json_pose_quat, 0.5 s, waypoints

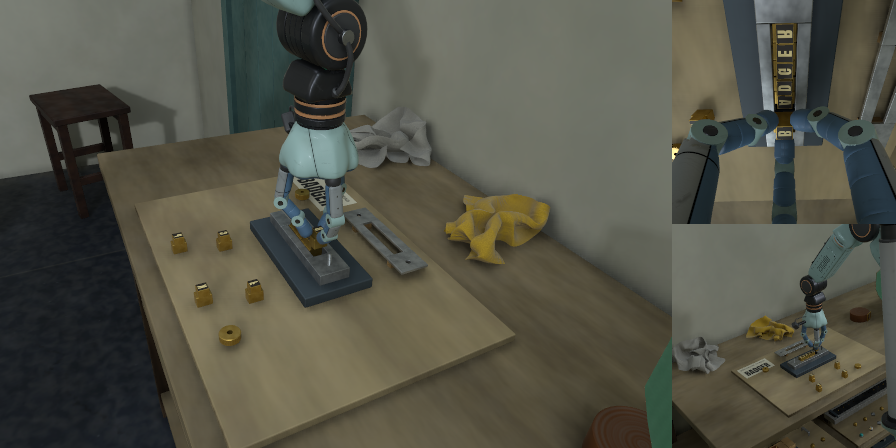R 468 125 82, 1 0 -100, 93 -36 1, 14, tips 0 -14 146, 13 7 146, -13 8 146. Base. Camera 298 -417 449, 29 79 -53, 95 -31 5
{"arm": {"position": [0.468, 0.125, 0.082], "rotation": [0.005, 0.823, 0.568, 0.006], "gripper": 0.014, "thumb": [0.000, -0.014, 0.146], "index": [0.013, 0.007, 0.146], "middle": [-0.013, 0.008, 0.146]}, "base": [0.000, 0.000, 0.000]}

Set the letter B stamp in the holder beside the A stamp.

{"arm": {"position": [0.468, 0.127, 0.069], "gripper": 0.000, "thumb": [0.000, -0.010, 0.144], "index": [0.006, 0.002, 0.142], "middle": [-0.007, 0.005, 0.143]}}
